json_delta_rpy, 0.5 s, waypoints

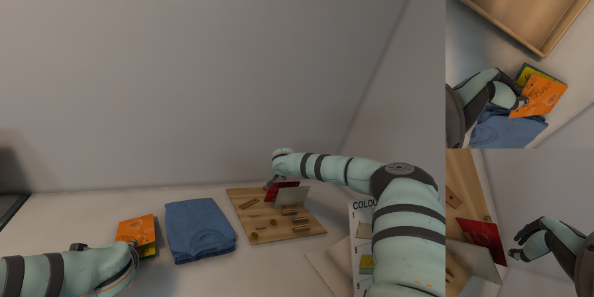R 519 -720 148, -19 -65 -74, 93 -36 8, 18, tips 12 24 105, 17 55 105, 3 55 105. L 579 -162 54, 81 -54 -23, 22 -8 97, 0, tips 13 -32 104, 17 -43 105, 4 -41 105. Base. Head -40 15. Camera 195 -63 547, 66 -62 -43, -63 -77 15

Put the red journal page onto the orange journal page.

{"right": {"position": {"x": -1.7, "y": -2.6, "z": -10.6}, "rotation": {"roll": 0.1, "pitch": 0.0, "yaw": 0.5}, "grip": 0.24, "thumb": {"thumb_x": 0.1, "thumb_y": -0.2, "thumb_z": 0.6}, "index": {"index_x": 0.0, "index_y": 0.2, "index_z": 0.0}, "middle": {"middle_x": 0.0, "middle_y": -0.6, "middle_z": 0.0}}, "left": {"position": {"x": -0.1, "y": 0.3, "z": 0.4}, "thumb": {"thumb_x": -0.5, "thumb_y": -12.1, "thumb_z": -4.3}, "index": {"index_x": -0.2, "index_y": 7.4, "index_z": -3.1}, "middle": {"middle_x": 0.0, "middle_y": 5.0, "middle_z": -2.7}}, "base": {"forward": 0.0, "left": -0.2, "turn_left": 0.0}, "head": {"pan": 0.1, "tilt": 0.0}}
